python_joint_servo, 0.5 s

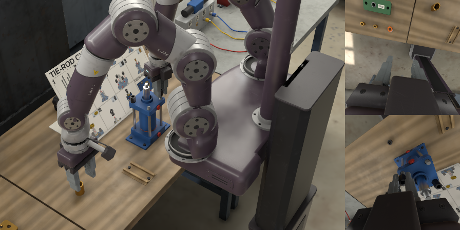R joints -13 27 37 102 0 14 -149, 380 -117 187, -1 0 -100, 31 95 -1, 16. L joints 45 2 34 118 0 26 -45, 256 386 302, 0 0 -100, 0 -100 0, 46. Torso joints 885. Base. Camera -432 974 1321, 42 -60 -67, -82 -57 0
right.servo_j([-0.221, 0.477, 0.649, 1.778, -0.006, 0.244, -2.596])
right.gripper.move(0.016)
left.servo_j([0.790, 0.026, 0.601, 2.063, 0.001, 0.445, -0.792])
left.gripper.move(0.046)
torso.move(0.885)
base.move(0.000, 0.000, 0.000)

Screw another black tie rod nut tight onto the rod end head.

right.servo_j([-0.221, 0.489, 0.654, 1.771, -0.006, 0.234, -2.595])
right.gripper.move(0.000)
